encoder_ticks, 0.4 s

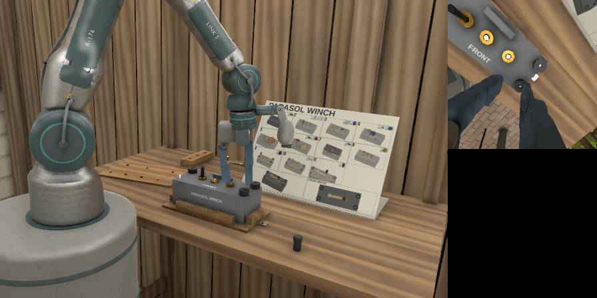R joints 25 13 128 -3 34 119, 405 -188 124, 6 -7 -100, 62 -78 9, 37. Torso joints 169. Base. Camera -322 -802 465, 70 66 -27, 70 -72 4
2338,2200,3506,2008,2430,3400,37,169,0,0,2048

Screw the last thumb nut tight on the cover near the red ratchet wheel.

2225,2117,3595,2046,2433,3105,37,169,0,0,2048
